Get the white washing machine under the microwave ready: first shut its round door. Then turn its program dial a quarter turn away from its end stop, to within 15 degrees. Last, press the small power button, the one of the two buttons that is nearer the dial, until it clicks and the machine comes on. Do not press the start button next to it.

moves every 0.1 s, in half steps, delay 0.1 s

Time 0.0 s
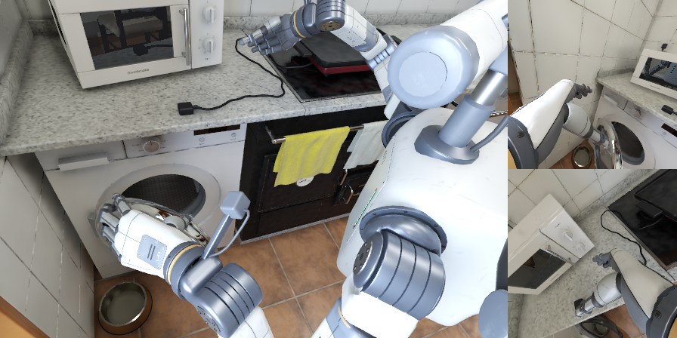C545 R507576438412548496514533593096t515488623i521606624m504606625r487607622l472604602e597579443 L472603322482558580596528501096t515512623i521394624m504394625r487393622l472396602e535641265

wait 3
E502499
E515488
E533473
E545464
E537470
hold
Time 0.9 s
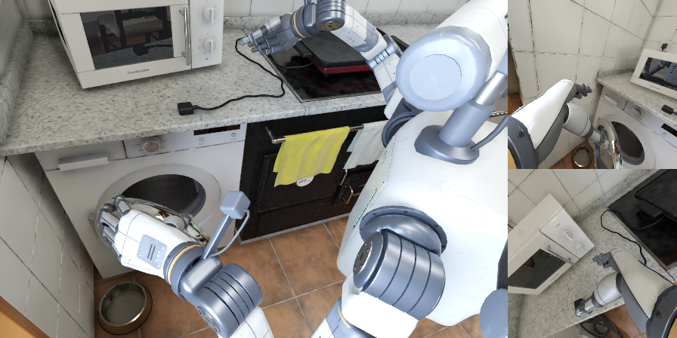C545 R507576438412548496515533593096t515488623i521606624m504606625r487607622l472604602e597579443 L472603322482558580596528501096t515512623i521394624m504394625r487393622l472396602e535641265

hold
hold
hold
hold
hold
R506498491500496500500 L501512504497504507500t500497501i500503501m500503500r500504500l500502501
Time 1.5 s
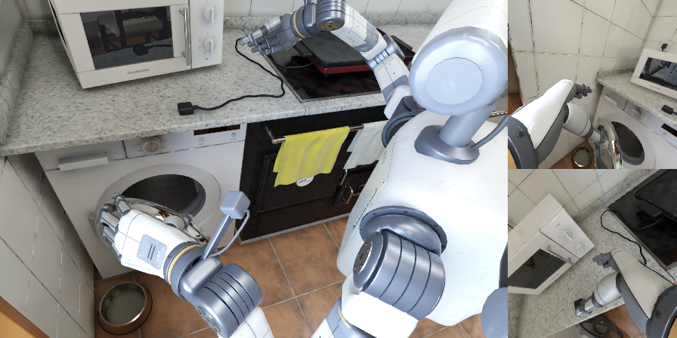C545 R507576438413548496514533593096t515488623i521606624m504606625r487607622l472604602e597579443 L472603322482558580596528501096t515512623i521394624m504394625r487393622l472396602e535641265

R512496482500490500500 L499526510494510513500t500489501i500512501m500512500r500512500l500509505
R520492475500484500500 L499538517492516517500t500488501m500512500r500512500
R524490470500480500500 L499544520491520523500t500489500i500511500m500511500r500511500
R527490465500478500500 L499550520490522525500t500492501i500503500m500501500r500505500l501504502
R530490461500476500500 L499552520489522524500t500497500i500502500m500503500r500503500l500502501
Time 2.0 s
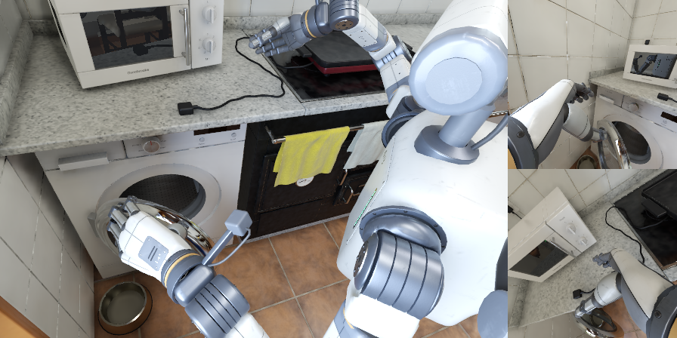C545 R512574430414548484500533594096t515488623i521606624m504606625r487607622l472604602e604579442 L472614326484561578588544484075t515498624i521408626m504407625r488408622l472405607e545644265

R529490460500476500500 L499552520489522524500l500502501
R529490460500476500500 L499550520489522527500
R529488460500476500500 L499550520489520527500e514502500
R530488461500476500500 L499550520490520525500
R528490463499476498500 L499550520490520525500
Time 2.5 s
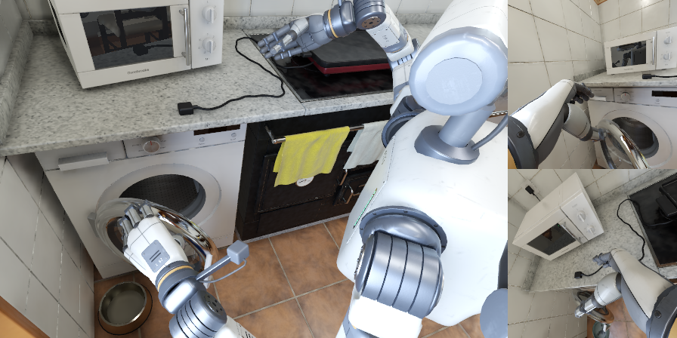C545 R521571418420548465479533592096t515488623i521606624m504606625r487607622l472604602e614578440 L471628332484565575570560463073t515497624i521409625m504409625r488408622l472407608e549644264

R528490463499476498500 L499550520489520527500
R527490461500476500500 L500550522489522527500
R529488460500476500500 L500550522489522527500
R527488461500476500500 L499552520489522527500
R526490464500476500500 L500548519490520525500
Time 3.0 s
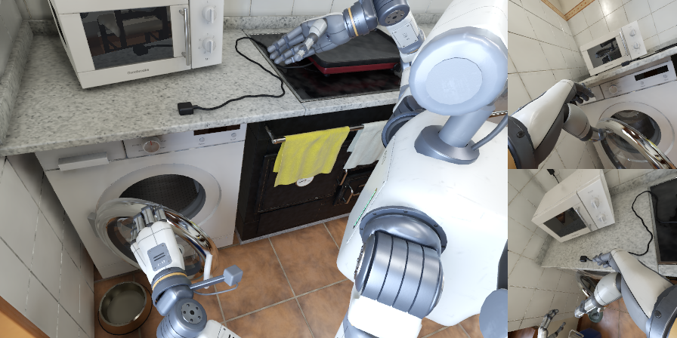C545 R529568407430549448459533585096t515488623i521606624m504606625r487607622l472604602e621579437 L471643337483568571545570444073t515497624i521409625m504409625r488408622l472407608e547644265

R524492467498478501500 L500546519489520524500
R521492470498482501500 L499544517489520524500
R517494475500484500500 L498538516492516520500
R515494478499486498500 L499530513493512514500
R510496489 L500518507495506508500
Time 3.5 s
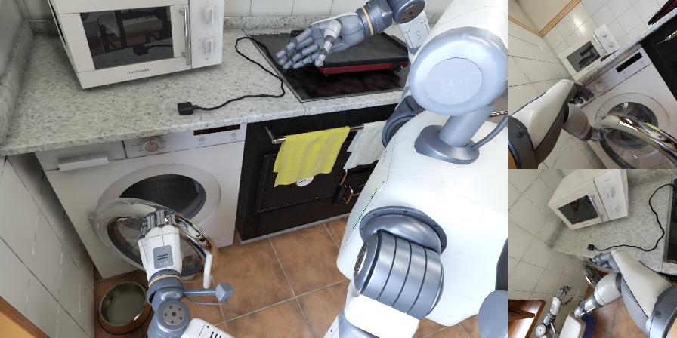C545 R535567399440548436445533577096t515488623i521606624m504606625r487607622l472604602e624579435 L471654341481571568521571433073t515497624i521409625m504409625r488408622l472407608e543645269

R502498496500498500500
R500500500
L499500498500500500500
hold
hold
hold
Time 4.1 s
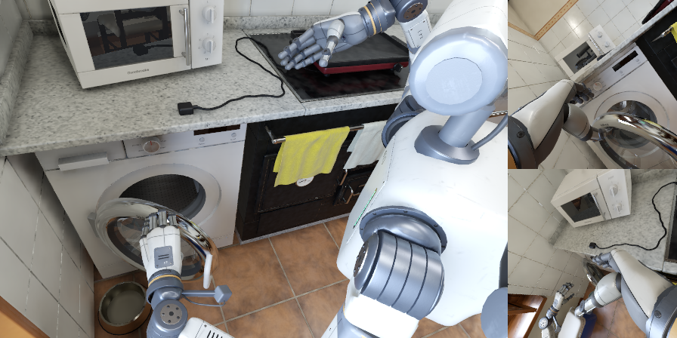C545 R535566398440548436444533576096t515488623i521606624m504606625r487607622l472604602e625579435 L471655342480571568520571432073t515497624i521409625m504409625r488408622l472407608e543645269

R500506500e497506502 L500506500e502508503
R500516500e497518502 L500516500e502518503
R500528500e498528501 L500528500e500528500
R500538500e502536499 L500538500e500536500
R500548500e507540496 L500548500e501540502
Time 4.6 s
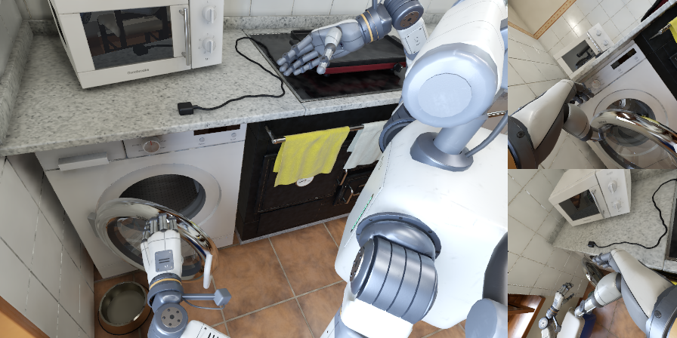C545 R535572398440548436444533576096t515488623i521606624m504606625r487607622l472604602e625585435 L471661342480571568520571432073t515497624i521409625m504409625r488408622l472407608e543651270

R500550500e509542496 L501550502e502542503
R500542500e503540498 L503542501e501540502
R500540500e500540500 L502540499e500540500
R500540500e500540500 L500540500e500540500
R500538500e498538501 L500538500e499540498
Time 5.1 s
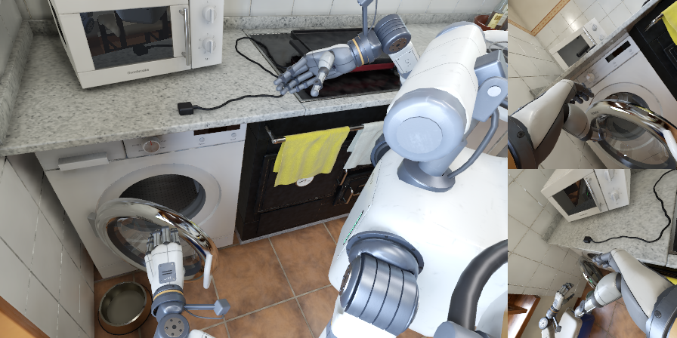C545 R535585398440548436444533576096t515488623i521606624m504606625r487607622l472604602e626596435 L471673342480571568520571432073t515497624i521409625m504409625r488408622l472407608e544662270

R500538500e498540501 L500538500e499540498
R500540500e498540501 L500540500e500540500
R500542500e502540499 L500542500e498540501
R500540500e502540499 L500540500e498540501
R500540500e498540501 L500540500e498540501
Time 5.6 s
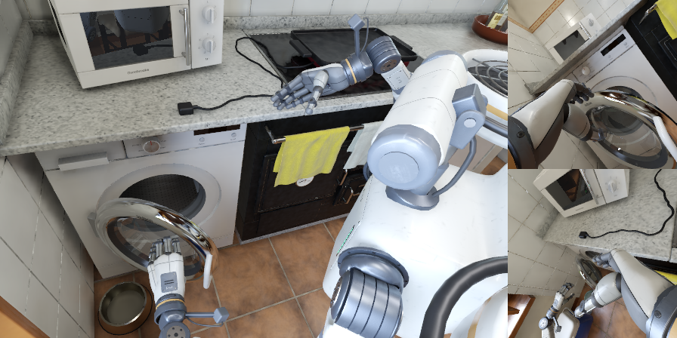C545 R535596398440548436444533576096t515488623i521606624m504606625r487607622l472604602e626607435 L471685342480571568520571432073t515497624i521409625m504409625r488408622l472407608e544673270

R500538500e497540502 L500538500e498540501
R500538500e498540501 L500538500e499540498
R500540500e498540501 L500540500e499542498
R500540500e500542500 L500540500e500542500
R500538500e497540502 L500536500e498540501
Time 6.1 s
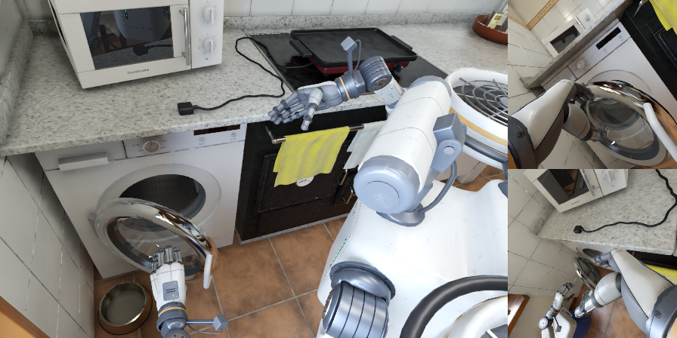C545 R535607398440548436444533576096t515488623i521606624m504606625r487607622l472604602e626619435 L471696342480571568520571432073t515497624i521409625m504409625r488408622l472407608e544685270

R500530500e489538505 L500530500e496538498
R500516500e489524505 L500516500e498526497
L500506500
hold
hold
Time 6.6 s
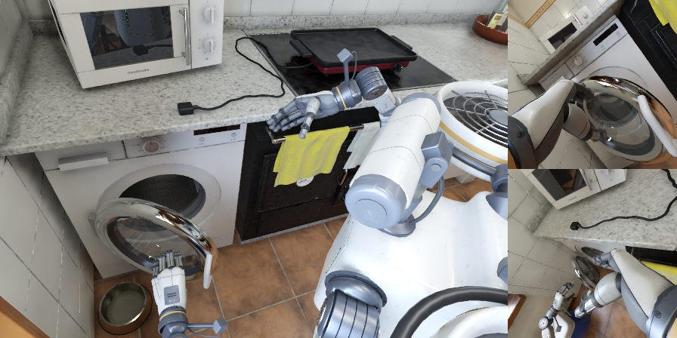C545 R535611398440548436444533576096t515488623i521606624m504606625r487607622l472604602e624624436 L471699342480571568520571432073t515497624i521409625m504409625r488408622l472407608e543690270

hold
hold
Le495494484
Le486482461
Le482474450
Le479472454
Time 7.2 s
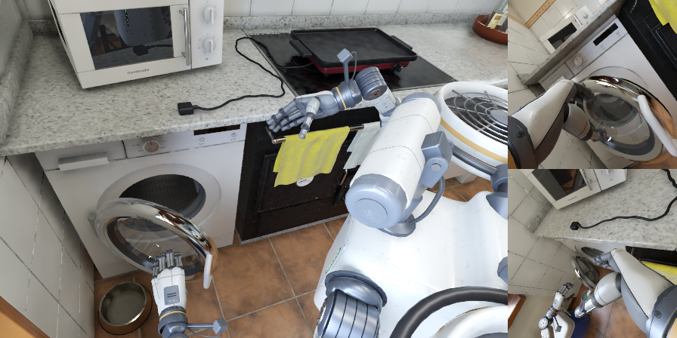C545 R535611398440548436444533576096t515488623i521606624m504606625r487607622l472604602e624624436 L471700342480571568520571432073t515497624i521409625m504409625r488408622l472407608e541687263

L502502499e479472457
Le476470460
L501500502e477470465
L508502516e482480480
L518506538502498499500e492498503
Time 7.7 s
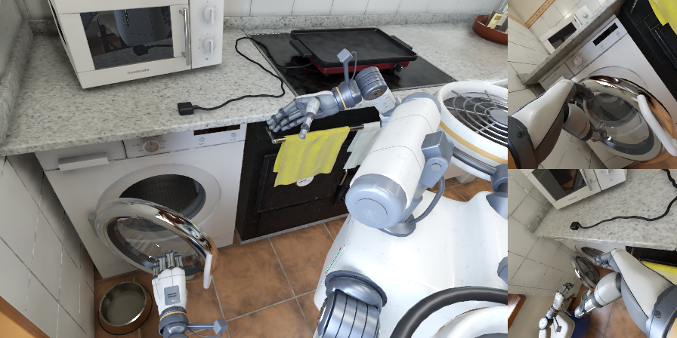C545 R535611398440548436444533576096t515488623i521606624m504606625r487607622l472604602e624624436 L471700342480571567520570432073t515497624i521409625m504409625r488408622l472407608e535680253

L525506560503496501500
L530506576503496501500
L530504578504496502500
L529502581507496503500
L525502586507496503500e485518546
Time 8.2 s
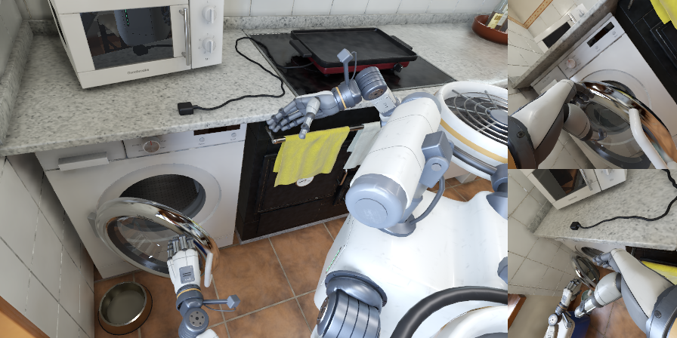C545 R535611398440548436444533576096t515488623i521606624m504606625r487607622l472604602e624624436 L478701360477569569522572435072t515497624i521410626m504409625r488409622l472407608e534684262

L518500586507494503500
L515500586507492503500e493522562
L511500586508492502500e515532581
L505502588509492503500e520528589
L499502587508492505500e511516586
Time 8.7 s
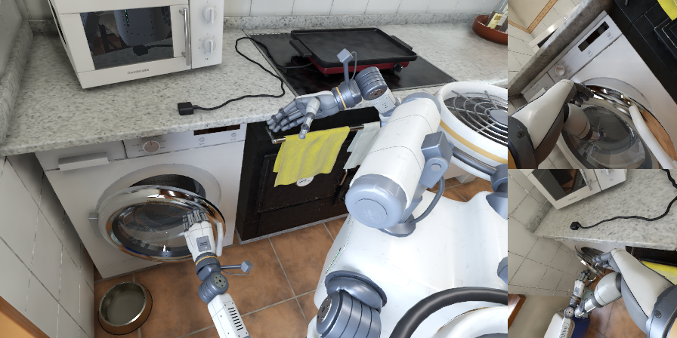C545 R535611398440548436444533576096t515488623i521606624m504606625r487607622l472604602e624624436 L482702385471563572524577442073t515497624i521410625m504409625r488409622l472407608e534691281

L498502580505492504500e492502572
L497502579507492503500e458484556
L491502570507492503500e441472546
L487502561504492502500e454474550
L489504553e470478549
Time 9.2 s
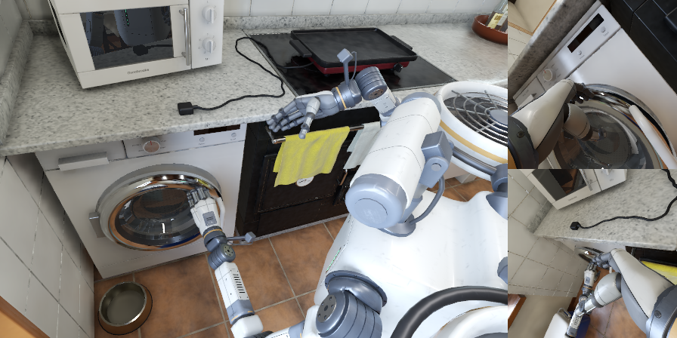C545 R535611398440548436444533576096t515488623i521606624m504606625r487607622l472604602e624624436 L480702406464558573526582448072t515497624i521412625m504409625r488409622l472407608e524687297

L489508541500498500500e480482542
L489510534i501491500
Li501489500
Li501485500m500495501
Li502483500m500493501
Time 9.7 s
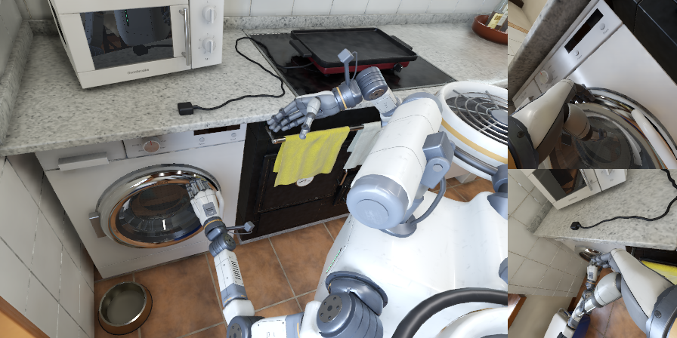C545 R536611398440548436444533576096t515488623i521606624m504606625r487607622l472604602e624624435 L479701412461554575526584452065t515497624i520419625m504414624r488409622l472407608e521684301

Li502481500
Li502479499m500492502
Li502478498m500492501
Li503476497m500491501
L492508517i503475497
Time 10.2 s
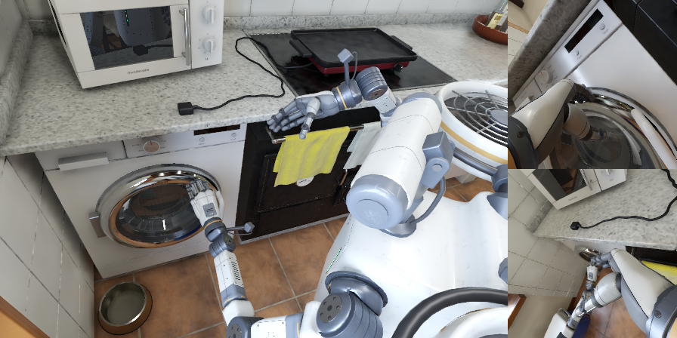C545 R536611398440548436444533576096t515488623i521606624m504606625r487607622l472604602e624624435 L479701411461554575526584452067t515497624i520417625m504411625r488409622l472407608e521684301

L488500510498498489500i503474497m500491501
L485490503505496482500i503473496
R499500503 L480476492512492475500i503473495
L476464482517490472500i501473494e516510492
L479468475519490471500i500488497m500500501e506506484
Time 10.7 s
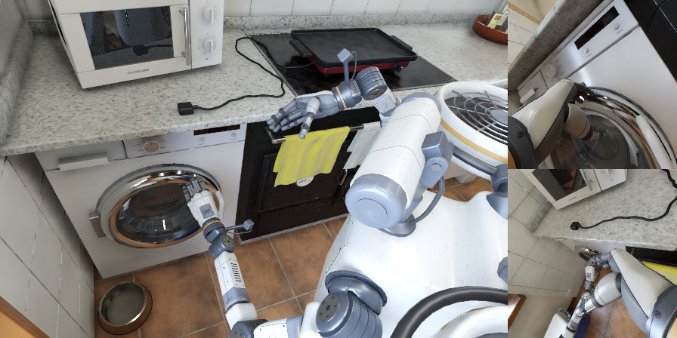C545 R535611398440548436444533576096t515488623i521606624m504606625r487607622l472604602e624624436 L477696409467553578541583461084t515497624i524391622m504403626r488409622l472407608e524686299

L484474468519490471500i498513503m500504500e501504473
L488474467519492471500i498519504m500506499e499502472
L489472469519492471500i498516503e500502474
L487470473519492471500
L484470479520490472500m500501500
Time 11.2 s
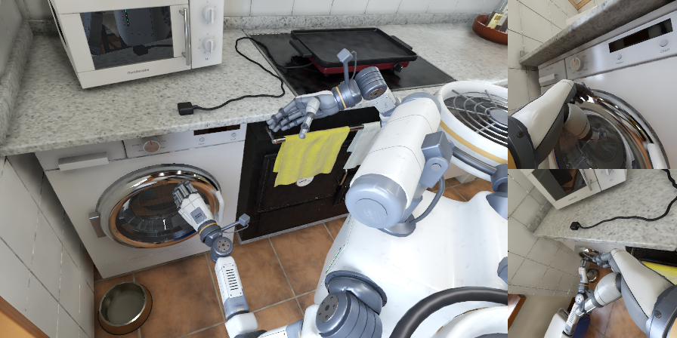C545 R535611398440548436444533576096t515488623i521606624m504606625r487607622l472604602e624624436 L473689401473546585565573481073t515497624i521408625m504409625r488409622l472407608e523687292

L481470489520490472500
L480470494520492472500
L478470495520492472500
L476468496522490471500
L477468498522490471500
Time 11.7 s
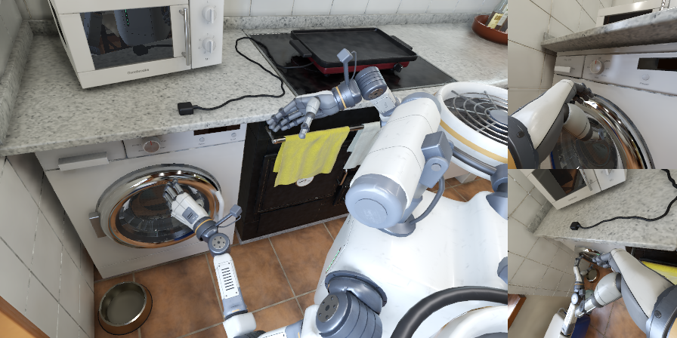C545 R535611398440548436444533576096t515488623i521606624m504606625r487607622l472604602e624624436 L467680399476535591584555501073t515497624i521409626m504409625r488409622l472407608e522686293

L479470497520490472500
L479470497520490472500e488492510
L479470497520492472500e481486508
L479472497520492472500e477484505
L479472497520490472500e479486509
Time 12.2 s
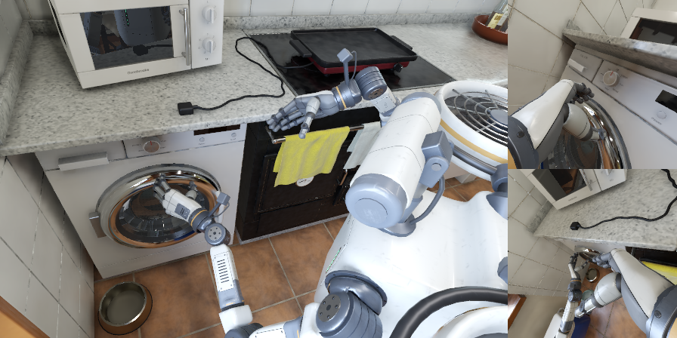C545 R535611398440548436444533576096t515488623i521606624m504606625r487607622l472604602e624624435 L461671398475522594594529518073t515497624i521409626m504409625r488409622l472407608e519683296

L477472498520490472500
L477468498520492472500
L479468497520492472500
L480470499520490472500
L476470504520490472500
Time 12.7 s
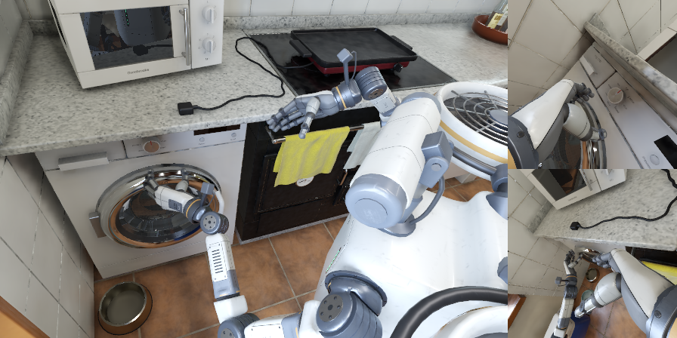C545 R535611398440548436444533576096t515488623i521606624m504606625r487607622l472604602e624624436 L455663398471510595596498529073t515497624i521409626m504409625r488409622l472407608e516681301

L474470508519490474500
L472470511519490474500
L470470517520492475500
L473476525517494479500
L476482533512494482500e485468539
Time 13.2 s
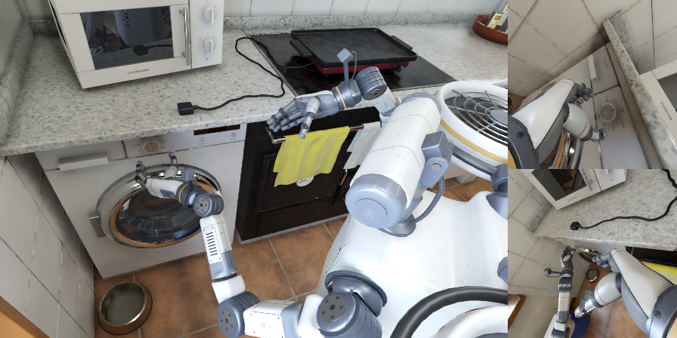C545 R535611398440548436444533576096t515488623i521606624m504606625r487607622l472604602e624624436 L448655402465501594589470534073t515497624i521409626m504409625r488409622l472407608e515676312

L481490536e475464528
L485496531e479470519
L492502517500500500500e489484509
L499500506
hold
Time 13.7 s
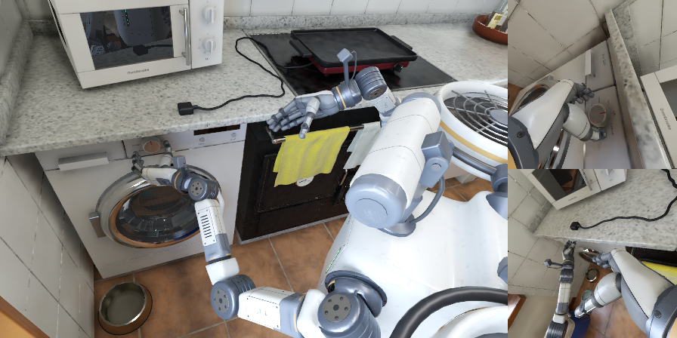C545 R535611398440548436444533576096t515488623i521606624m504606625r487607622l472604602e624624435 L444653408463500593587466535073t515497624i521409626m504409625r488409622l472407608e511670317

hold
L500502507t500495500i500504500m500505500r500505500l500505501
L500502514e493488507
L498500518t500495500i500504500m500505500r500505500l500506501e488482508
L494500516t500496500i500504500m500505500r500505500l500506500e489482509
L495500515t500496500i500504500m500505500r500505500e491484508
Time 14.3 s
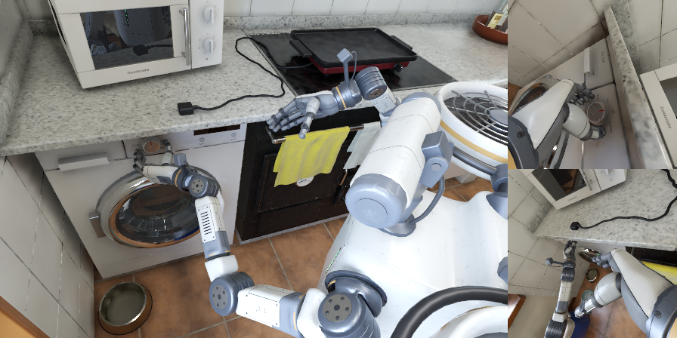C545 R535611398440548436444533576096t515488623i521606624m504606625r487607622l472604602e624624435 L444654411463500593587466535063t515492624i521413626m504414625r488414622l472414609e509667319

L495500510t500496500i500504500m500505500r500505500l500504500e491486504
Lt500496500i500504500m500505500r500505500l500505500e493490500
Lt500496500i500505500m500505500r500505500l500505500
Lt500496500i500505500m500505500r500505500l500505500
Lt500496500i500505500m500505500r500505500l500505500
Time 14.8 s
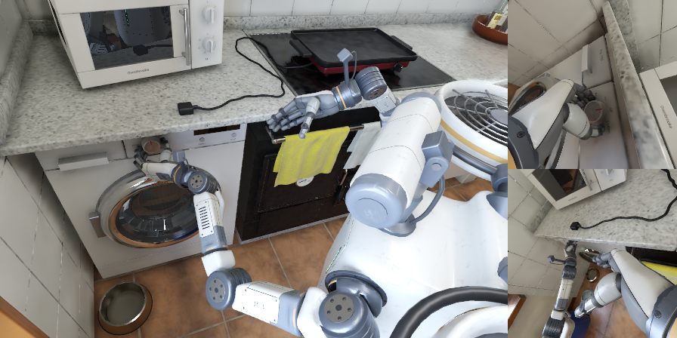C545 R535611398440548436444533576096t515488623i521606624m504606625r487607622l472604602e624624435 L443653413463499593587466535050t515486624i521420626m504422625r488422622l472422609e508665319

Lt500496500i500505500m499500500r500505500l500505500
Lt500496500i500506500m500499500r500505500l500505500
Lt500494499i500503499m500502499l500501500
Lt501481496i500510498m500507498
Lt502469492i500517496m500510498
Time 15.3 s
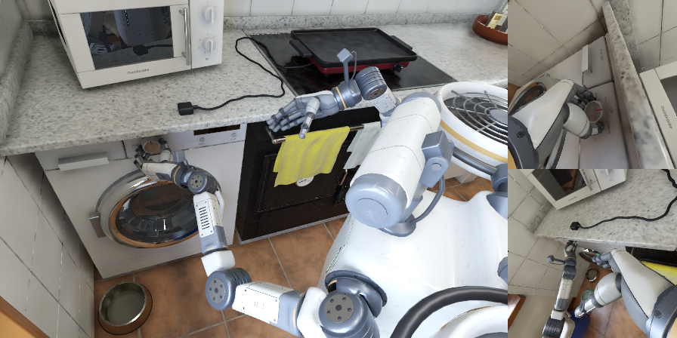C545 R535611398440548436444533576096t515488623i521606624m504606625r487607622l472604602e624624435 L443653413463500593587466535044t515482624i521423625m504423625r488429622l472427609e508665319

Lt503467491i499519496m500510498
Lt503467490i499521495m501512497r500502500l500501500
L498500501498500501500l500502500
L498500501497500509500
L500500500492500520500
L500500500486500538500
L498500501480500554500e495504489
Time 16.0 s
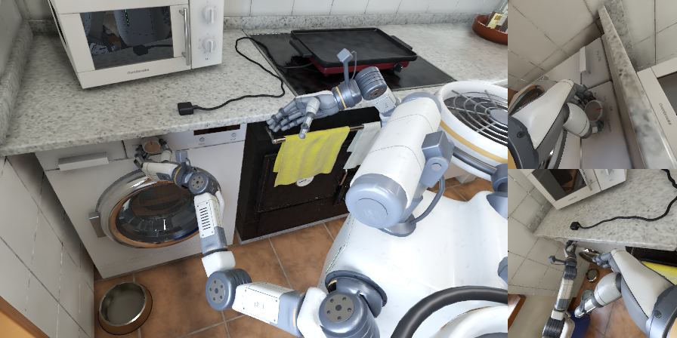C545 R535611398440548436444533576096t515488623i521606624m504606625r487607622l472604602e624624435 L443653413463500593591477536042t516481624i521423625m504424625r488431622l472429609e508666318

L500502500475500564500
R500500500 L501502502472500574500
L499504503471498576500e492488495
L499504503471498576500
L498504501472500574500
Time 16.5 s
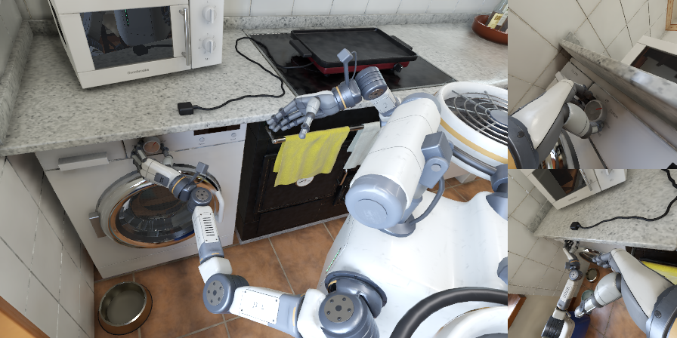C545 R535611398440548436444533576096t515488623i521606624m504606625r487607622l472604602e624624435 L443653413463500593583545533042t516480624i521423625m504424625r488431622l472429609e505664316

L498504501472500571500t499468490
L498504501474500562500
L498504501478500555500
L498504501484500541500
L498504501488500529500
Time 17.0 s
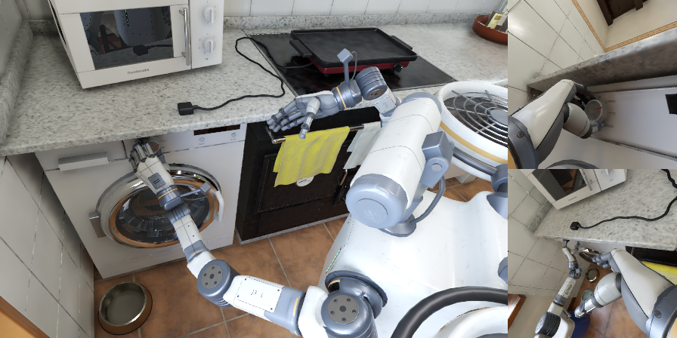C545 R535611398440548436444533576096t515488623i521606624m504606625r487607622l472604602e624624435 L443653413463500593541590517042t517480624i521422625m504423625r488431622l472429609e503657320

L498504501494500516500
hold
L498504501500498500500
hold
hold
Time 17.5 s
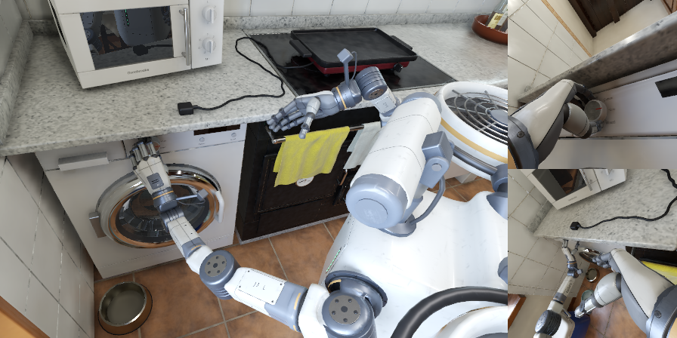C545 R535611398440548436444533576096t515488623i521606624m504606625r487607622l472604602e624624435 L443653413463499593531594513042t515480624i521422625m504423625r488431622l472429609e504656322

Lt500476494i499517497m500510498
L499504498t500492499i500506500m500504500
Lt500501500i500499500m500499500r500499500l500499500
L499504498t500503500i500497500m500497500r500496500l500496500
L501504497t500505500i500496500m500495500r500494500l500494500
L500502493t500519500i500484500m500486500r500479500l500479499
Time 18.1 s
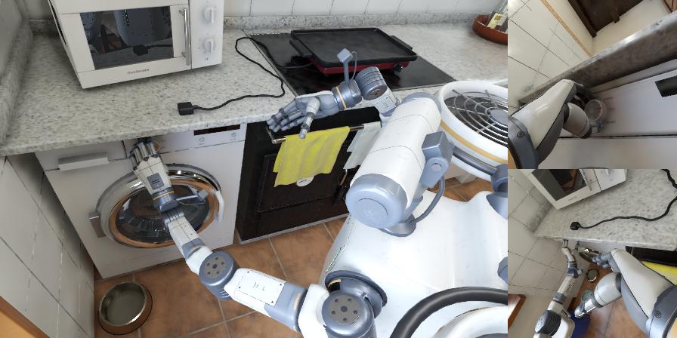C545 R535611398440548436444533576096t515488623i521606624m504606625r487607622l472604602e624624435 L443653413463500593531594513047t516482624i521419626m504420626r488428622l472427609e503657321

L509502477t500517500i499482499m500483499r500481500l500480498
L521502462499500498500i499489499m500490499r500485500e474516424
L541506464492500498500i500501500m500499500e478520412
L563514476483498499500t500501500i500505500m500503500r500498500e491526417
L578516495477498501500
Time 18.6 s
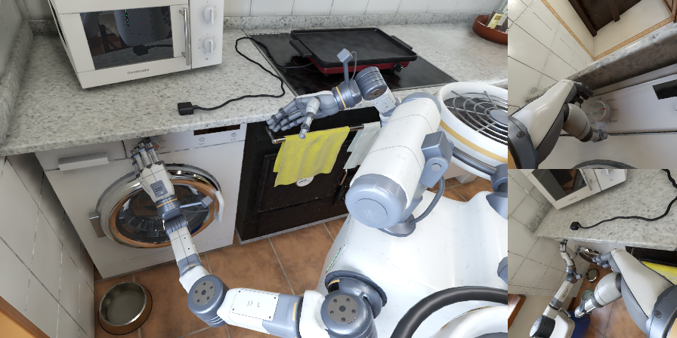C545 R535611398440548436444533576096t515488623i521606624m504606625r487607622l472604602e624624435 L450655406462505592533594508079t515499624i521405625m504406625r488408622l472406607e499662303

L588520510474498500500
L591522522472498501500
L586522530471498503500e518524498
L577520533472498501500e510512512
L568522534474498500500
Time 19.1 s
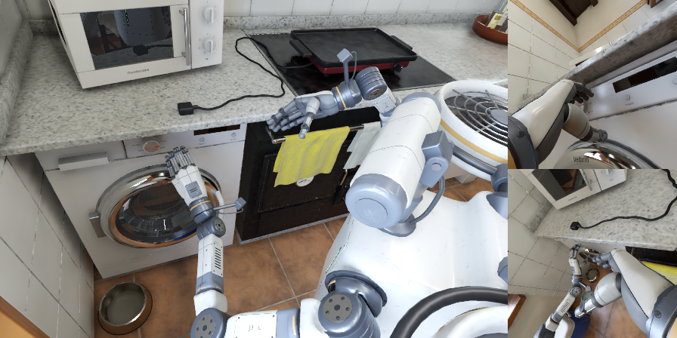C545 R535611398440548436444533576096t515488623i521606624m504606625r487607622l472604602e624624435 L472662410460529587533593484077t515499624i521408625m504408625r488407622l472406607e504669298

L552520528479498501500
L543514522484498501500
L525508512490500499500
hold
hold
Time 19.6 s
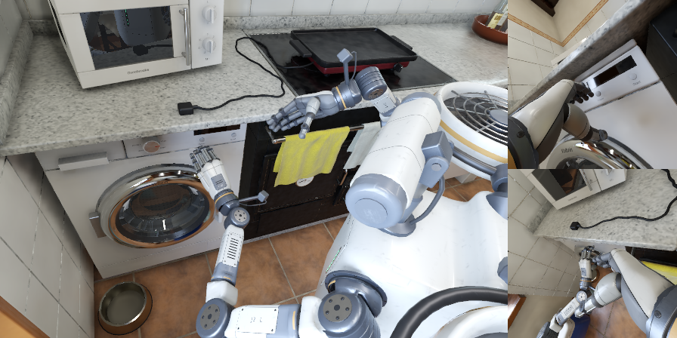C545 R535611398440548436444533576096t515488623i521606624m504606625r487607622l472604602e624624435 L484667416459542581534589471077t515499624i521408625m504408625r488407622l472406607e505670302

hold
L500500500
Lm500504500r500504500l501504501
Lm500511500r500514500l496504501
Lm499506503r497510501l497513504
Lm500514498r497514499l498513503
Lm500514497r499514498l499513502
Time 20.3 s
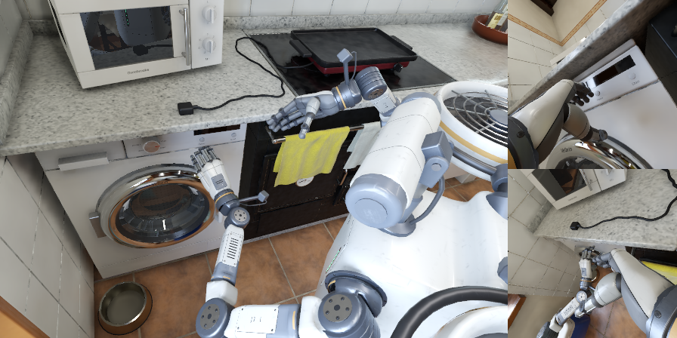C545 R535611398440548436444533576096t515488623i521606624m504606625r487607622l472604602e624624435 L484667416460542581534589471073t515499624i521408625m503415627r486418622l470417611e505670302

Lm501514497r501514498l500513501
Lm501513496r502513497l501513500
Lm501513495r501513496l503512499
Lm500512495r501512495l504512498
Lm500512494r501512495
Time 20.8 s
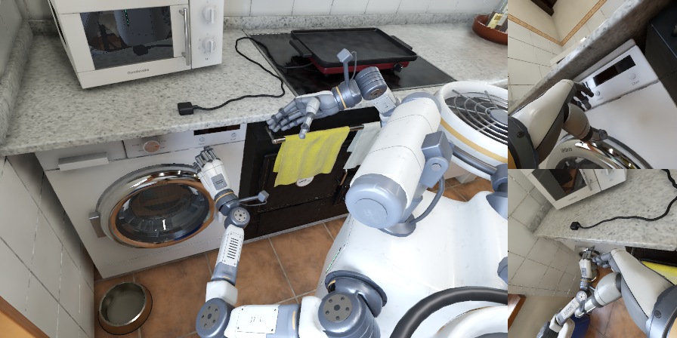C545 R535611398440548436444533576096t515488623i521606624m504606625r487607622l472604602e624624435 L484667416460542581534589471061t516499624i521408625m505438620r487440618l473443612e505670302

Lm500511493r502511494
Lm501511493r502511493
Lm501510492r502510493
Lm500510492r501510492
L495500510m500509491r501509492
